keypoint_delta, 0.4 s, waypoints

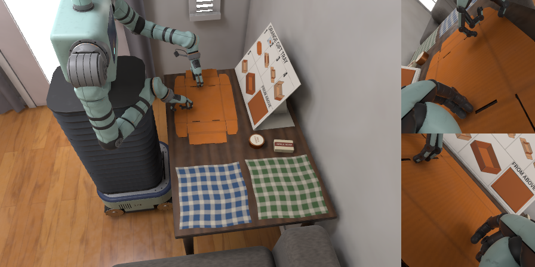R -94 1048 942, 8 100 1, 99 -8 7, 36, tips 13 7 94, 13 73 95, 5 37 63. L -29 1048 1134, 1 100 0, -40 0 92, 44, tips 13 -14 104, 18 -70 105, 3 -71 105. Base. Camera 1063, -1 79 61, 100 1 0

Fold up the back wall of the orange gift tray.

R500500500496501500505500501t500500500i500500500m500500500 L489505530498499504502499495t500506500i500501500m500501500 B500500500
